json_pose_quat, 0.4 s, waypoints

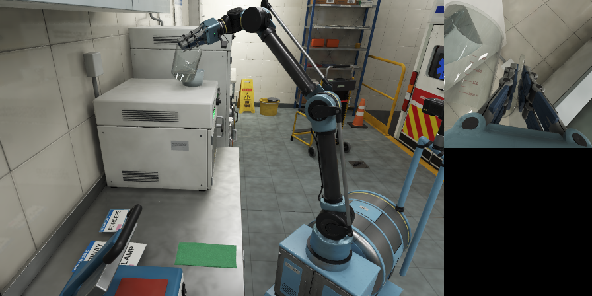R 588 -620 629, 88 -30 -37, 47 39 79, 9. Camera 1305 378 724, -62 -66 -42, -73 68 2
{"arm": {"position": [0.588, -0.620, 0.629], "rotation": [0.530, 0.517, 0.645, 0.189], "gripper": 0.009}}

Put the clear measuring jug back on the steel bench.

{"arm": {"position": [0.679, -0.504, 0.624], "rotation": [0.497, 0.425, 0.747, 0.116], "gripper": 0.000}}
